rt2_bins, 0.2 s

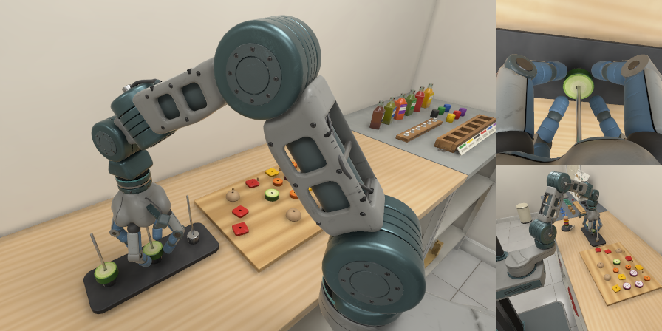R 580 242 56, 0 0 -100, 65 76 0, 50, tips 0 -34 157, 35 0 158, 0 34 157, -35 0 158. Base. Camera 115 343 516, 67 -53 -52, -62 -78 -1

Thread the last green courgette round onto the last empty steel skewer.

0 128 128 137 128 128 128 175 128 128 128 128 128 128 128 128 128 128 128 128 128 128 128
